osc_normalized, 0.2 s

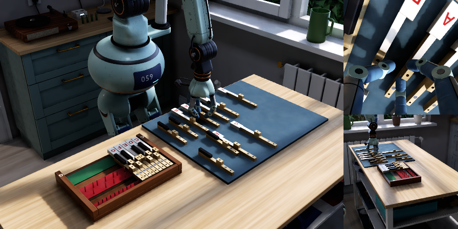R 405 -9 40, -1 0 -100, 0 100 0, 24, tips 0 -19 146, 17 9 147, -18 10 146. Base. Camera 1322 -957 837, -64 56 -52, 66 75 -1

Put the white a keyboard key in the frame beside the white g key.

[0.000, 0.000, 0.000, 0.000, 0.000, 0.000, 0.68, 0.000, 0.015, 0.000, 0.023, 0.020, 0.001, -0.017, 0.010, 0.002, 0.000, 0.000, 0.000]
